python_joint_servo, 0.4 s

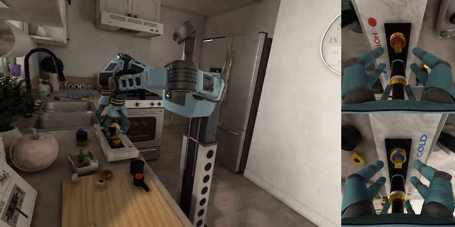R joints 120 48 -125 117 -71 60 60, 425 -140 106, 1 20 -98, -100 4 0, 51, tips 19 -34 131, 19 34 131, -19 33 131, -19 -34 131. L joints 104 28 -106 104 -76 67 68, 434 15 109, -1 -21 -98, 100 -7 0, 51, tips 19 34 131, 19 -34 131, -19 -33 131, -19 34 131. Torso joints 753. Base. Camera 677 818 412, -54 -81 -24, -84 53 9
right.servo_j([2.091, 0.833, -2.185, 2.036, -1.243, 1.053, 1.054])
right.gripper.move(0.051)
right.move_thumb(0.019, -0.034, 0.131)
right.move_index(0.019, 0.034, 0.131)
right.move_middle(-0.019, 0.033, 0.131)
right.move_ring(-0.019, -0.034, 0.131)
left.servo_j([1.808, 0.485, -1.848, 1.812, -1.330, 1.164, 1.188])
left.gripper.move(0.051)
left.move_thumb(0.019, 0.034, 0.131)
left.move_index(0.019, -0.034, 0.131)
left.move_middle(-0.019, -0.033, 0.131)
left.move_ring(-0.019, 0.034, 0.131)
torso.move(0.753)
base.move(0.000, 0.000, 0.000)

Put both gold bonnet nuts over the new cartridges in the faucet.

right.servo_j([2.048, 0.650, -2.128, 1.758, -1.155, 1.156, 0.970])
right.gripper.move(0.052)
right.move_index(0.019, 0.035, 0.131)
right.move_ring(-0.019, -0.033, 0.131)
left.servo_j([1.823, 0.606, -1.868, 1.756, -1.318, 1.269, 1.015])
left.gripper.move(0.052)
left.move_thumb(0.019, 0.034, 0.130)
left.move_index(0.019, -0.035, 0.131)
torso.move(0.754)
